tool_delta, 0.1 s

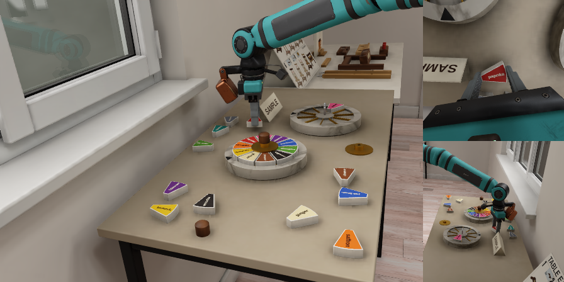R 89 411 1135, -1 100 0, -16 0 -99, 53. Camera 447, -4 38 92, 99 10 0

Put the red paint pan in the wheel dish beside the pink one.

R514494454503494527490
